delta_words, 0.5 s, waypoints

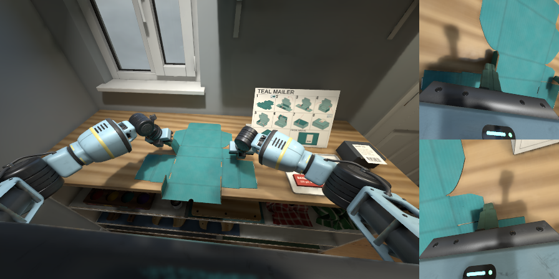R 150 549 477, 5 91 41, 100 -2 -9, 0. L -199 502 504, 27 88 39, 96 -26 -9, 0. Base. Head 5 43. Camera 564, 0 68 73, 100 0 0

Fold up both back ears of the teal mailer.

R left 1 down 1 tipaway 0 L right 53 down 31 near 5 open 1 B500500500
